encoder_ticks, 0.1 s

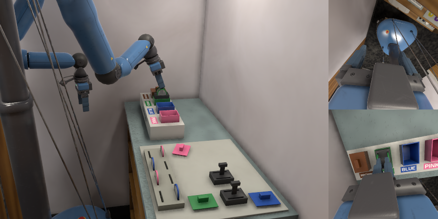R joints -40 23 85 -17 -96 52, 527 77 167, 33 -9 -94, -26 -97 0, 11. L joints -4 -45 130 0 -85 4, 165 210 64, 0 0 -100, 0 -100 0, 94. Torso joints 830. Base. Camera -62 -1143 617, 41 82 -40, 90 -44 2
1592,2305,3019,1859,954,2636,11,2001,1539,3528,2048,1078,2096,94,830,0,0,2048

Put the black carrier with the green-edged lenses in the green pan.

1592,2298,2977,1860,1003,2651,0,2003,1539,3527,2048,1078,2094,94,830,0,0,2048
